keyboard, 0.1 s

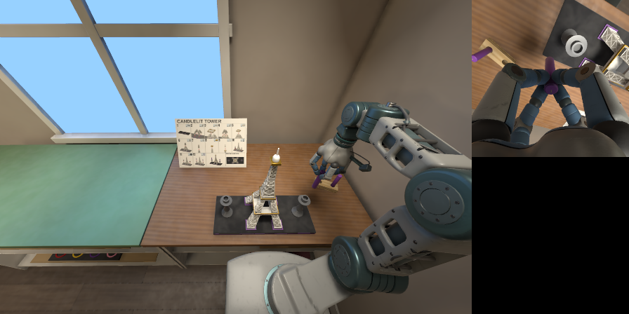R 346 488 397, -1 100 2, -94 -1 35, 13, tips 0 -15 156, 16 0 156, 0 17 157, -16 0 156. Base. Head 0 45. Camera 754, 0 71 71, 100 0 0

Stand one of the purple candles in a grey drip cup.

> a12 r2 s12 e2 x13
